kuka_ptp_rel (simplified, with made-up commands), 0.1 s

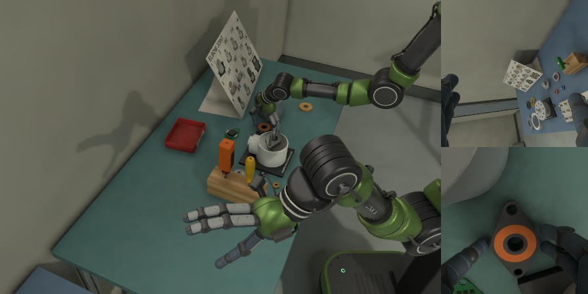R joints 25 11 70 -13 -45 -159, 529 -444 838, -4 2 -100, -77 63 4, 61, tips 0 -40 145, 12 38 146, -12 38 147. L joints 15 30 111 0 -109 0, 717 391 1312, 92 25 -32, -31 -8 -95, 126, tips 0 75 145, 12 -74 147, -12 -74 147. Torso joints 777. Base. Camera 698 749 1888, 0 -72 -70, -100 -1 0

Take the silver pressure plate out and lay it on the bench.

R: PTP_REL {A1 0.00, A2 -0.28, A3 1.33, A4 0.23, A5 -1.03, A6 -0.32}
R: GRIP(60.8)
